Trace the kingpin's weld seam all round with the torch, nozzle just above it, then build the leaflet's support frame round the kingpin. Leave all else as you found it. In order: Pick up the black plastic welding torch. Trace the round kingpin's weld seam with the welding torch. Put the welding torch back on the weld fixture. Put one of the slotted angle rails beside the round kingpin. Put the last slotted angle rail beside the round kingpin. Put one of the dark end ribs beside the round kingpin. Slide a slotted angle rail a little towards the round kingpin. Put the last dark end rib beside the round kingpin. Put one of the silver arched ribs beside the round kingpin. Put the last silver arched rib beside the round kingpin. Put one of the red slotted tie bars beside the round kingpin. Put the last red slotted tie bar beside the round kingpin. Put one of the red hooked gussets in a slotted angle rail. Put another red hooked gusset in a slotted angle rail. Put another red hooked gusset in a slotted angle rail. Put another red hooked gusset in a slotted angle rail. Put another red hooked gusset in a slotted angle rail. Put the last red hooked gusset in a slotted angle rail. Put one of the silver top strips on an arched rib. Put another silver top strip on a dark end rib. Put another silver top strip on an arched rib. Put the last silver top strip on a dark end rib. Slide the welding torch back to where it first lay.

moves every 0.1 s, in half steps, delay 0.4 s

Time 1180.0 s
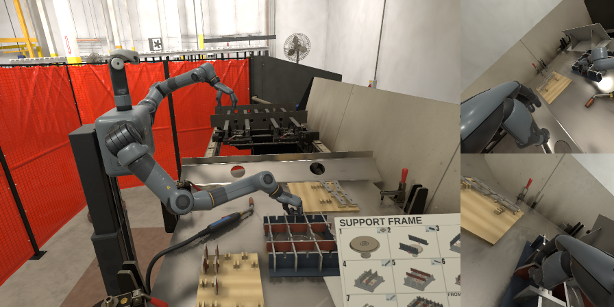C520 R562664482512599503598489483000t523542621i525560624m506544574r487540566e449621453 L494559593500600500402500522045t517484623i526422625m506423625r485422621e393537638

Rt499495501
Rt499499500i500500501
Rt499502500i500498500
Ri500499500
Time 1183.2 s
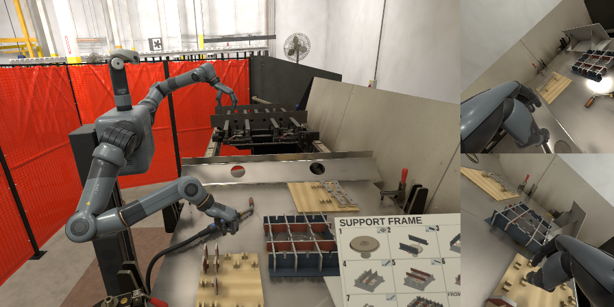C520 R490643432504600500600496496004t522532624i525562625m506544574r487540566e381619418 L494559593500600500402500522045t517484623i526422625m506423625r485422621e393537638

R478500487
R478498480498500501500e475468482
R476498471497502500500e470394421
R472504476498500501500e475342393
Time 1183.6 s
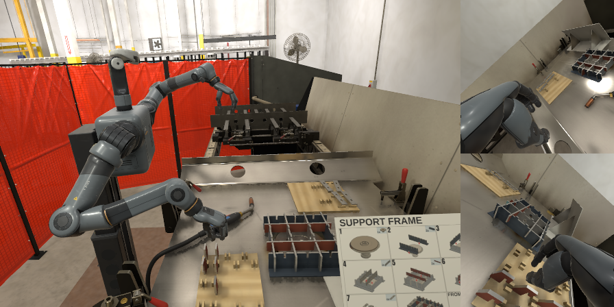C520 R482643427502600499600498497004t522533624i525562625m506544574r487540566e370613418 L494559593500600500402500522045t517484623i526422625m506423625r485422621e393537638

R462516480501496502500e471378441
R459528477501496502500e464442494
R471532485
R486530496
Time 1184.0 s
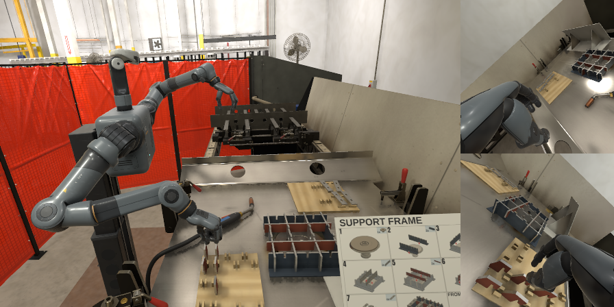C520 R477642423502600498600498497004t522533624i525562625m506544574r487540566e365603411 L494559593500600500402500522045t517484623i526422625m506423625r485422621e393537638

R497518500
R500506497
hold
hold
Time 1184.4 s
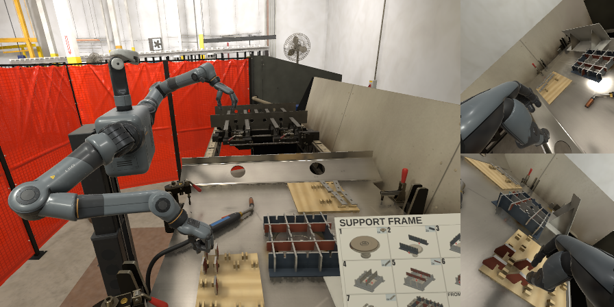C520 R470648419500600499600500499004t522533624i525562625m506544574r487540566e359586405 L494559593500600500402500522045t517484623i526422625m506423625r485422621e393537638

R500516506
R499530511
R499534511
R501534507
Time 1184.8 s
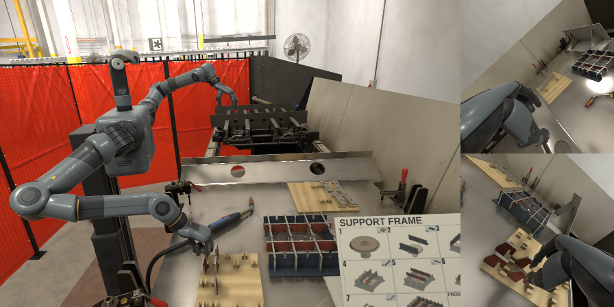C520 R470650419501600499600499499004t522533624i525562625m506544574r487540566e359587405 L494559593500600500402500522045t517484623i526422625m506423625r485422621e393537638

R501532504
R500526500
R500514500
hold
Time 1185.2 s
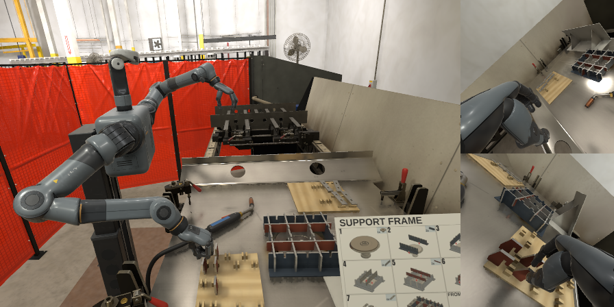C520 R470656421500600499600500499004t522533624i525562625m506544574r487540566e359591407 L494559593500600500402500522045t517484623i526422625m506423625r485422621e393537638

hold
hold
Rt501511497i500495499
hold
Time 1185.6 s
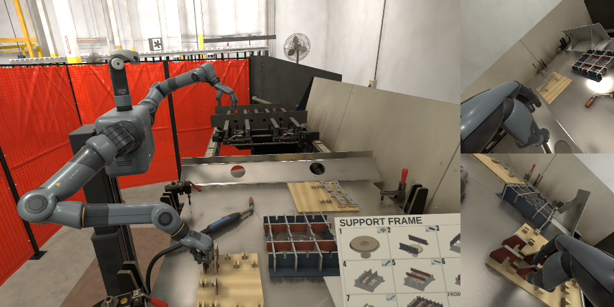C520 R470660421501600499600499499004t522533624i525562625m506544574r487540566e360594408 L494559593500600500402500522045t517484623i526422625m506423625r485422621e393537638

Rt501511496i499495498
Rt501511496i499495499
Rt501511495
Rt501511495
Rt502511495
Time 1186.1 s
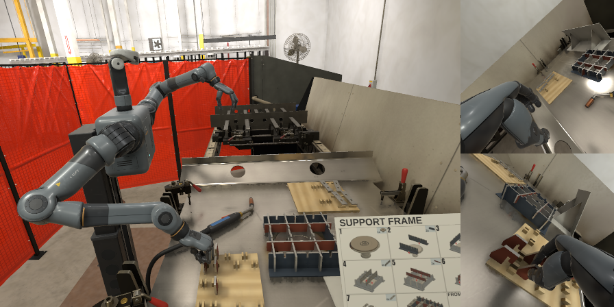C520 R470660421501600499600499499000t523540622i525559625m506544574r487540566e360594408 L494559593500600500402500522045t517484623i526422625m506423625r485422621e393537638

hold
R500500500t502507497
hold
hold
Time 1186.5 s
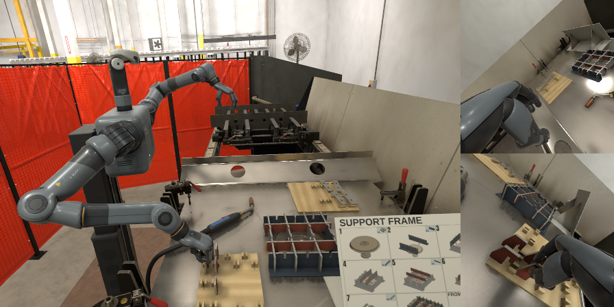C520 R470660421501600499600499499000t523544620i525561626m506544574r487540566e360594408 L494559593500600500402500522045t517484623i526422625m506423625r485422621e393537638

hold
R499482498
R499462498
R499444498
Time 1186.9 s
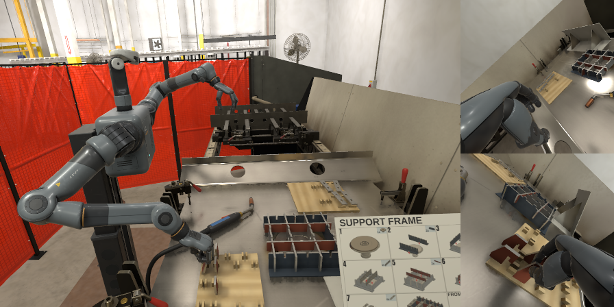C520 R470660421501600499600499499000t524544620i525562626m506544574r487540566e360594408 L494559593500600500402500522045t517484623i526422625m506423625r485422621e393537638

R499432496500502500500e499448474
R500434494e517398446
R503458497e527402448
R504484502e519448473
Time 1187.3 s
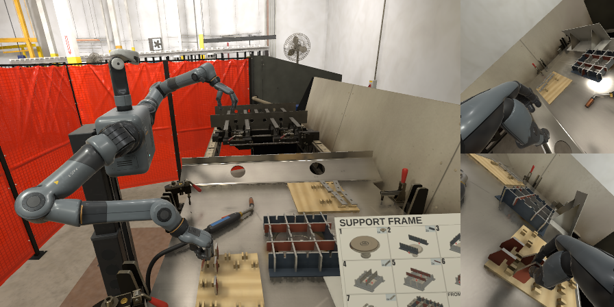C520 R470655421501600499600499499000t524544620i525562626m506544574r487540566e359592407 L494559593500600500402500522045t517484623i526422625m506423625r485422621e393537638

hold
hold
hold
R513488500
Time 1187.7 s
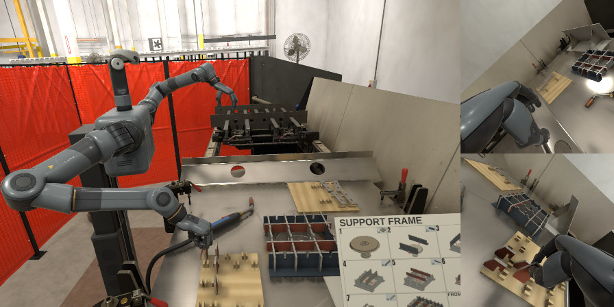C520 R471644421500600499600500499000t524544620i525562626m506544574r487540566e362575399 L494559593500600500402500522045t517484623i526422625m506423625r485422621e393537638

R530476501
R549470508e544520481
R567470517e562534477
R582470525e588524468
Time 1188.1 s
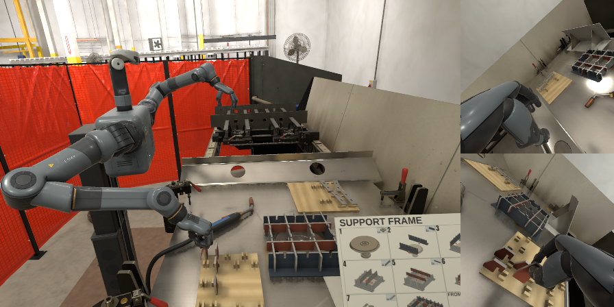C520 R471644421500600499600500499000t524544620i525562626m506544574r487540566e362574398 L494559593500600500402500522045t517484623i526422625m506423625r485422621e393537638

R592472535
R597482544500500500500
R599492552
R596500555
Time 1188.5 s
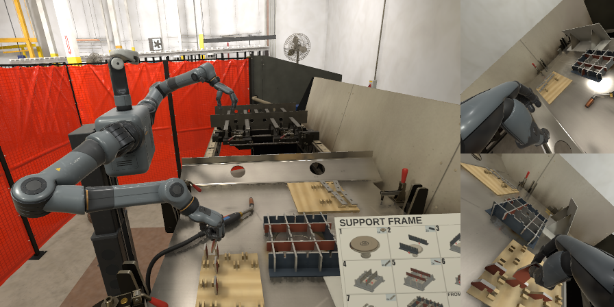C520 R483638424501600499600499499000t524544620i525562626m506544574r487540566e371577394 L494559593500600500402500522045t517484623i526422625m506423625r485422621e393537638

R593502555
R593502555500500500500
R596502558
R594502562503500500500
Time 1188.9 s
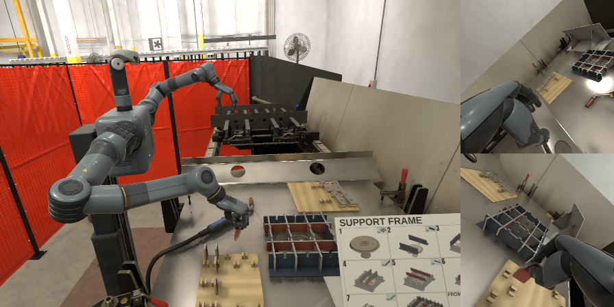C520 R503635433500600499600500498000t524544620i525562626m506544574r487540566e397578388 L494559593500600500402500522045t517484623i526422625m506423625r485422621e393537638

R597504565
R597504565
R595504564500500500500
R593502563
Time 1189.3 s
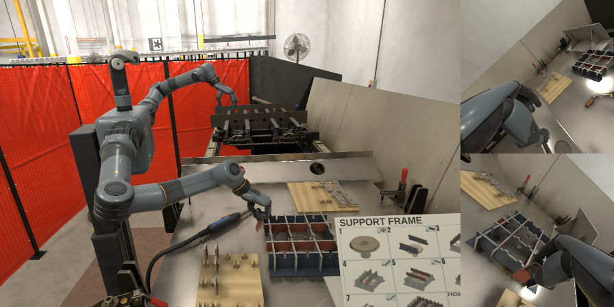C520 R523636444499600499600501497000t524544620i525562626m506544574r487540566e423583392 L494559593500600500402500522045t517484623i526422625m506423625r485422621e393537638

R595502564e585512580
R595504564e582504585
R595504564499500498500e577498592
R594504562e572492598
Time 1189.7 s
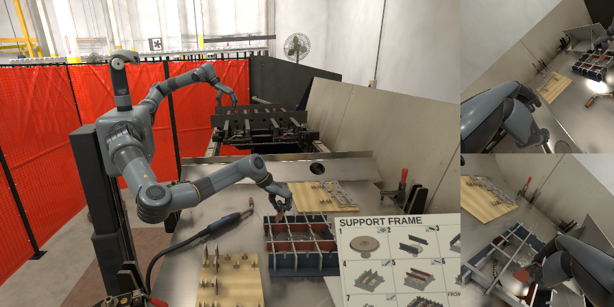C520 R544637457498600500600502496000t524544620i525562626m506544574r487540566e443593406 L494559593500600500402500522045t517484623i526422625m506423625r485422621e393537638

R593502560e566482604
R583508555e556476604
R568514547
R544524531
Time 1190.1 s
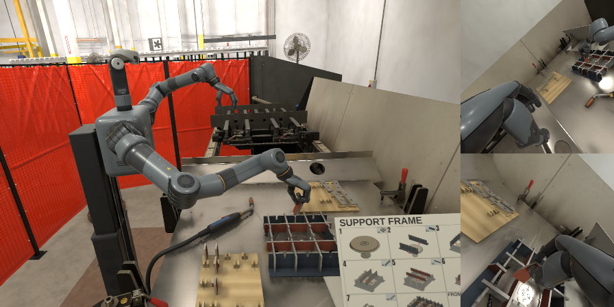C520 R565638469497600500600503495000t524544620i525562626m506544574r487540566e461594424 L494559593500600500402500522045t517484623i526422625m506423625r485422621e393537638

R520534517
R505528509
hold
hold
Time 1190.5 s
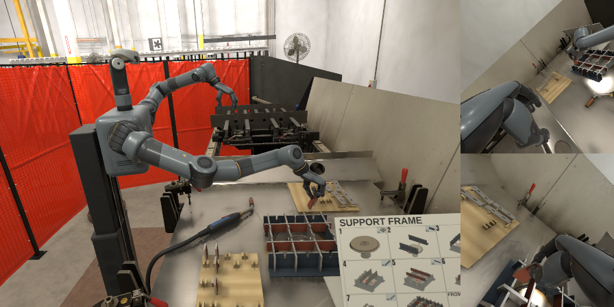C520 R581640479497600500600503495000t524544620i525562626m506544574r487540566e473588446 L494559593500600500402500522045t517484623i526422625m506423625r485422621e393537638

hold
hold
hold
hold
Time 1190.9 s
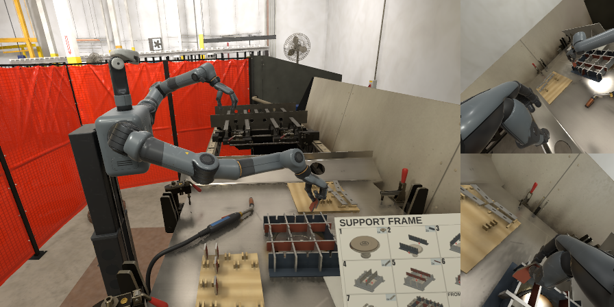C520 R583644480498600500600502495000t524544620i525562626m506544574r487540566e475588453 L494559593500600500402500522045t517484623i526422625m506423625r485422621e393537638

R498500501
R498500501500502500500
hold
hold
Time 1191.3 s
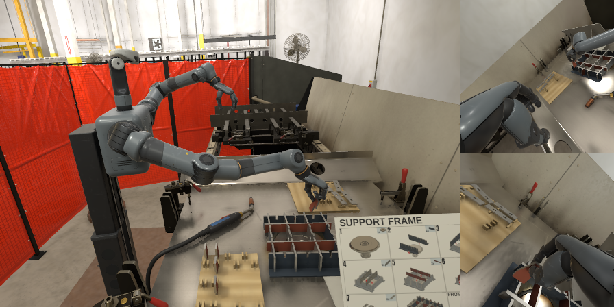C520 R583644480498600500600502495000t524544620i525562626m506544574r487540566e475588453 L494559593500600500402500522045t517484623i526422625m506423625r485422621e393537638

R498500501499498496500
R497502503499498490500
R494504502500500487500
R493504504499500483500
R491506505499498477500
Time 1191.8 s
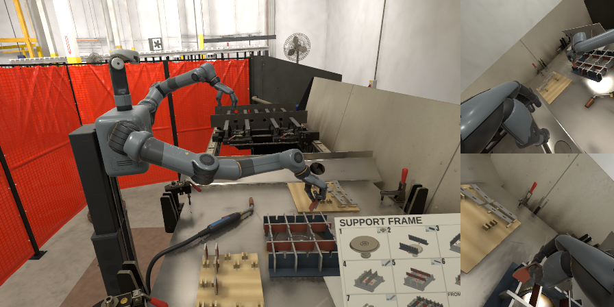C520 R583645481498600500600502494000t524544620i525562626m506544574r487540566e475589453 L494559593500600500402500522045t517484623i526422625m506423625r485422621e393537638

R491508505499496474500
R492508506499498477500
R492504506500498482500
R492504506501498486500
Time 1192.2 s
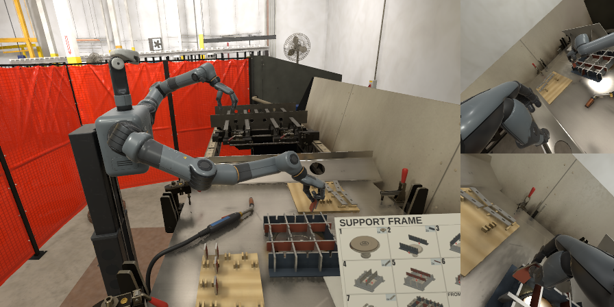C520 R582645481507600499600493495000t524544620i525562626m506544574r487540566e472593448 L494559593500600500402500522045t517484623i526422625m506423625r485422621e393537638

R495504504501498489500
hold
hold
hold
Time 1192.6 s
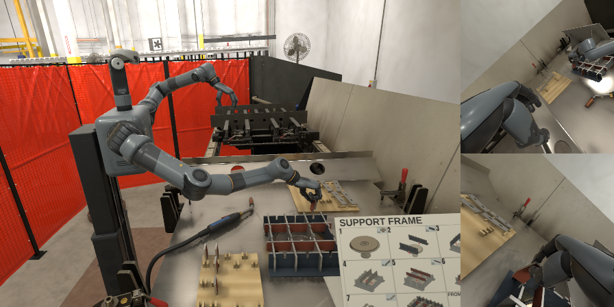C520 R581646482523597499597477497000t524544620i525562626m506544574r487540566e467598442 L494559593500600500402500522045t517484623i526422625m506423625r485422621e393537638

hold
hold
R499498498
R500496497
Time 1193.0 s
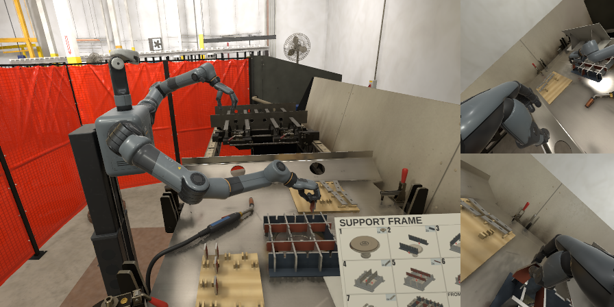C520 R581647483528596499596472497000t524544620i525562626m506544574r487540566e466600441 L494559593500600500402500522045t517484623i526422625m506423625r485422621e393537638

hold
hold
hold
R498512501499502498500
R498524501500502497500
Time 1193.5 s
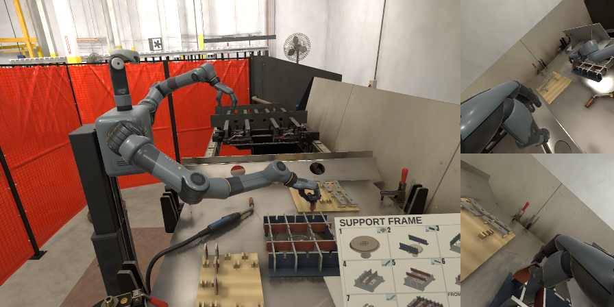C520 R581647483528596499596472497000t524544620i525562626m506544574r487540566e466600441 L494559593500600500402500522045t517484623i526422625m506423625r485422621e393537638

R498530501
R500528500
R500524500
R500518500
R500514500
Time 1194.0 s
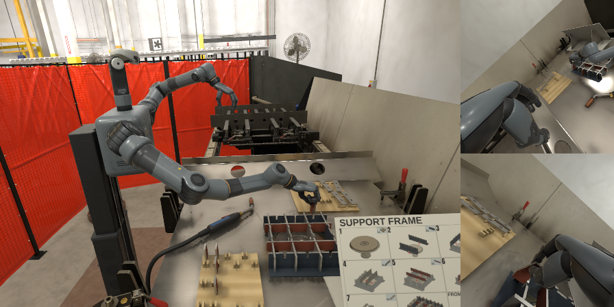C520 R581650483529596499596471496000t524544620i525562626m506544574r487540566e465601442 L494559593500600500402500522045t517484623i526422625m506423625r485422621e393537638

R499514498
hold
R500502500
hold
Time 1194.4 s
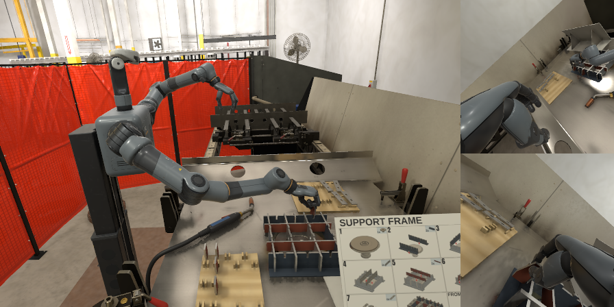C520 R581655483529596499596471496000t524544620i525562626m506544574r487540566e465603444 L494559593500600500402500522045t517484623i526422625m506423625r485422621e393537638

hold
hold
hold
hold
